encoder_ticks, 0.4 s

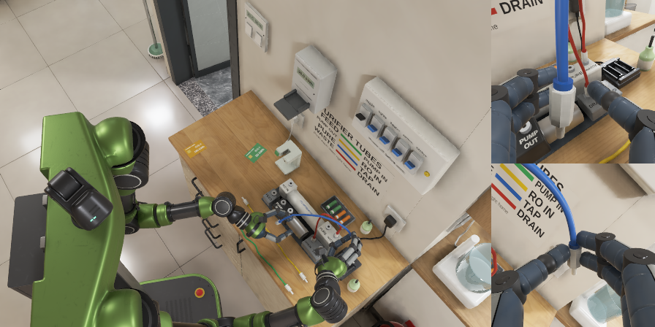R joints -1 23 105 56 -97 4, 683 -23 1211, 72 69 -7, 52 -46 72, 6, tips 0 -11 144, 12 11 147, -12 13 147. L joints -5 -20 123 51 -52 36, 535 118 1027, 96 -6 -27, -12 -97 -22, 28, tips 0 23 146, 12 -22 147, -12 -22 147. Torso joints 687. Base. Camera 317 -433 2511, 7 48 -87, 99 -16 -1
2033,2312,3237,2685,941,2091,6,0,-11,144,12,11,147,-12,13,147,1995,1817,3447,2631,1457,2456,28,0,23,146,12,-22,147,-12,-22,147,687,0,0,2048

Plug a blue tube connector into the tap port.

2033,2311,3238,2685,941,2091,0,0,10,134,12,-9,138,-12,-7,138,1995,1817,3448,2631,1457,2456,28,0,23,146,12,-22,147,-12,-22,147,687,0,0,2048
